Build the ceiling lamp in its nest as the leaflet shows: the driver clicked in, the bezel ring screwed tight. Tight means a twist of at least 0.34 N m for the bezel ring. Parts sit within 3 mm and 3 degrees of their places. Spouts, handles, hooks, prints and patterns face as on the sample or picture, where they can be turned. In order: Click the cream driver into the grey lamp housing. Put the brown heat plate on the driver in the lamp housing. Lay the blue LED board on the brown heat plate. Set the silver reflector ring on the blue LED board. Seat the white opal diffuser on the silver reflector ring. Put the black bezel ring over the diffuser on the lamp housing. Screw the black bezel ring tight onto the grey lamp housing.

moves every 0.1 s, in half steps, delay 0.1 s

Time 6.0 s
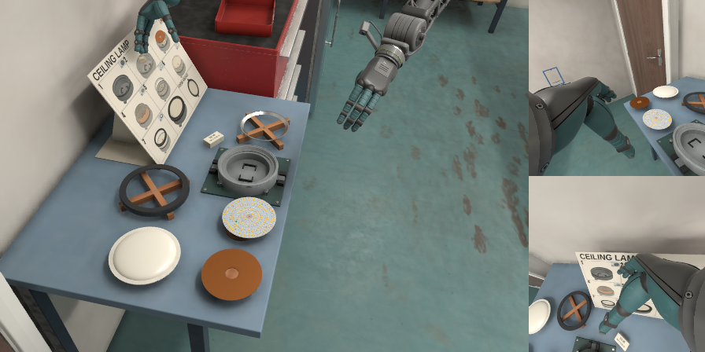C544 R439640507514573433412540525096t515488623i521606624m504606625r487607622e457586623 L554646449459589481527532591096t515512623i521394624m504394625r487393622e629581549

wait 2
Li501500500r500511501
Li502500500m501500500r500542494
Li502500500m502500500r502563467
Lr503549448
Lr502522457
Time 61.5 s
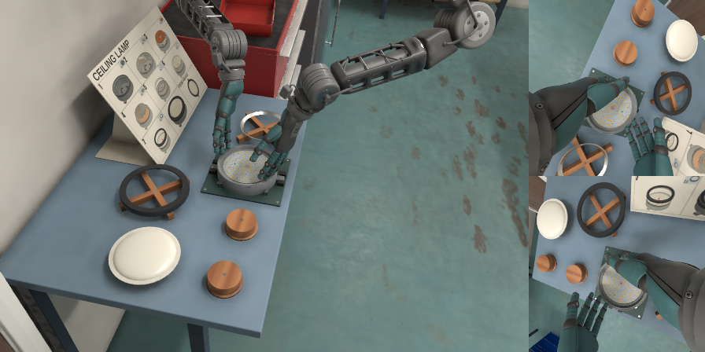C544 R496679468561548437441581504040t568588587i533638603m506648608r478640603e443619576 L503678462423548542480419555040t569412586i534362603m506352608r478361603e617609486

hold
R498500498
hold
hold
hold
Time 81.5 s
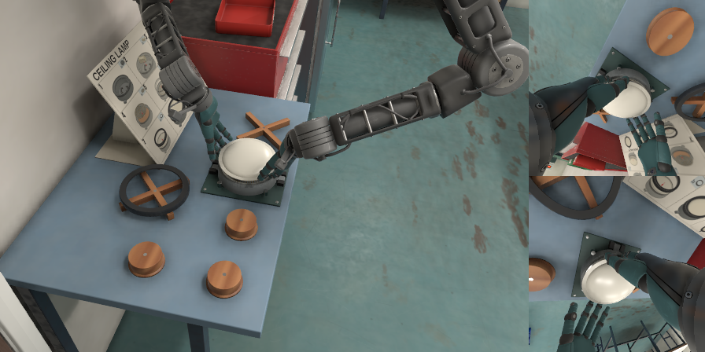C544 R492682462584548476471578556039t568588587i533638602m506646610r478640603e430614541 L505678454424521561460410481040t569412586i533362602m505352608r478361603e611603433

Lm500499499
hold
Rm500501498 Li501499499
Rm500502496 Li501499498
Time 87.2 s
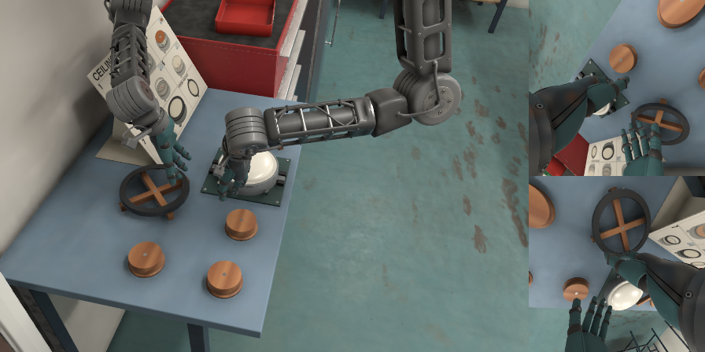C544 R467677432586550491461577550040t568588587i534637602m505648608r478640603e421618510 L475676428425550543438423482039t569412586i533365606m505352608r478361603e579619427

R416502427502486500500 L451500428500486500500
R416500427502486500500 L451500428500486500500
R418500428500486502500 L454500430498488500500
R425500435500488502500 L457500437500488500500
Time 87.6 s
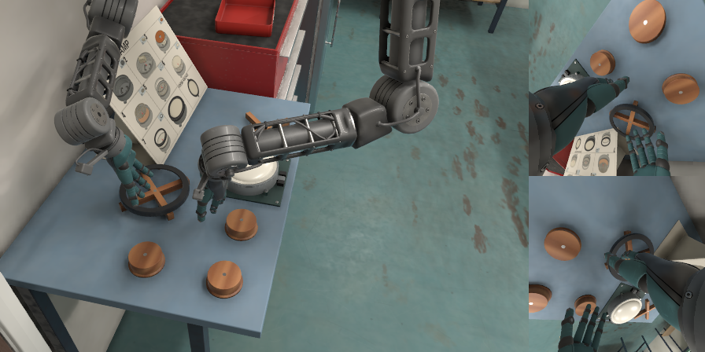C544 R448677416586550500455577546040t568588587i534637602m505648608r478640603e416614491 L464676411421550535440423476039t569412586i533365606m505352608r478361603e568620422

R442500450500490500500 L466500453500490500500
R462500464500494500500 L477500469500494500500
R481502484 L491502484500496500500
L497500495
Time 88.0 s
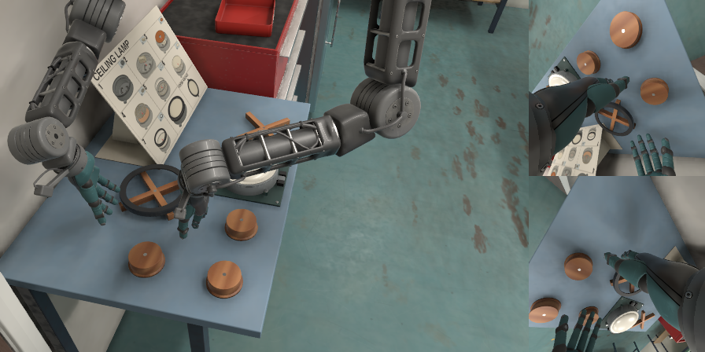C544 R436677406586550505453577543040t568588587i534637602m505648608r478640603e415610480 L458676402419550531442423472039t569412586i533365606m505352608r478361603e561620420

hold
R500500500
B498499499
B490496491
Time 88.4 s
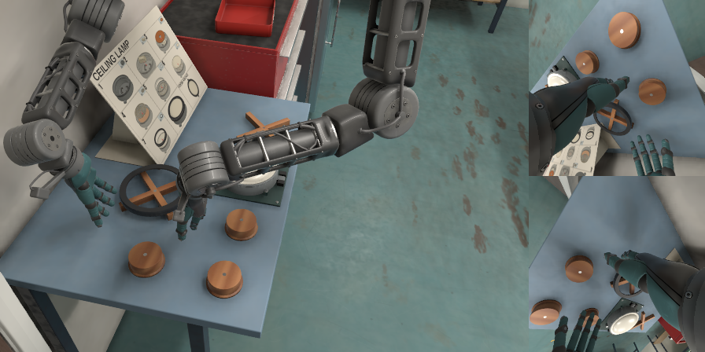C544 R436677406586550505453577543040t568588587i534637602m505648608r478640603e415610481 L457676402419550530442423472039t569412586i533365606m505352608r478361603e561620420

B477491478
B464486465
B457483459
B459483461
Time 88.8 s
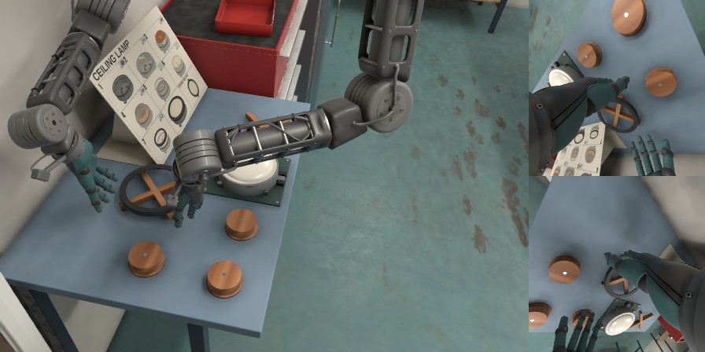C544 R432677424586550499456577547040t568588587i534637602m505648608r478640603e418610504 L453676418421550536440423477039t569412586i533365606m505352608r478361603e558620430

B470486471
B486492486
hold
hold
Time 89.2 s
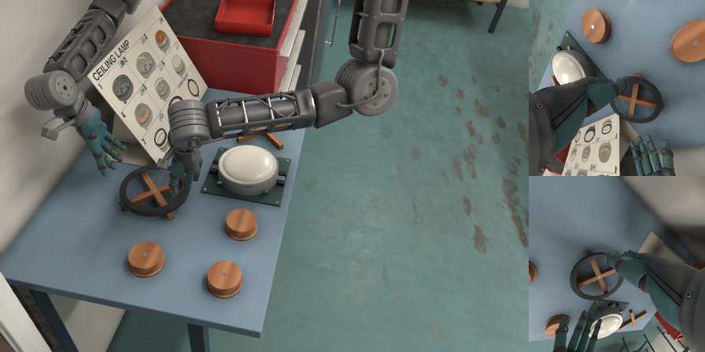C544 R430677442586550492460577550040t568588587i534637602m505648608r478640603e420610518 L450676435424550542439423481039t569412586i533365606m505352608r478361603e556620437

hold
hold
hold
hold
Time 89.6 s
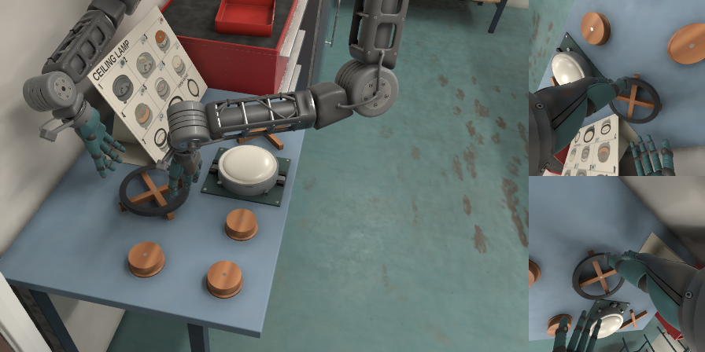C544 R430677441586550493459577550040t568588587i534637602m505648608r478640603e420610517 L450676433424550542439423481039t569412586i533365606m505352608r478361603e556620436

R500516498 L500516500
R498532498 L500534500
R499542496 L500546498
R499546496500498500500 L498550498
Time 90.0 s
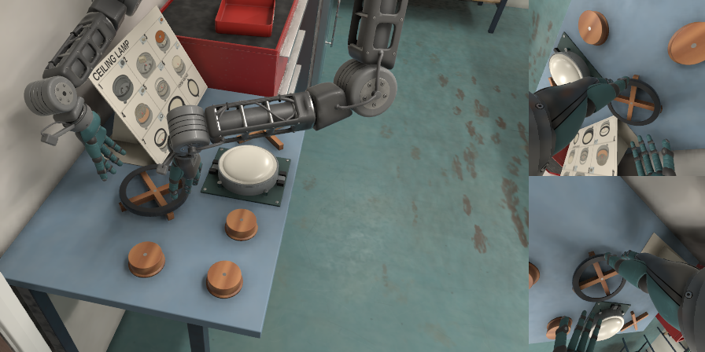C544 R430681440586550493459577550040t568588587i534637602m505648608r478640603e421610515 L450681433424550542439423481039t569412586i533365606m505352608r478361603e555620437

R503544496 L496544499
R507536497 L493536503
R511528496 L489528504
R511520494 L487520504
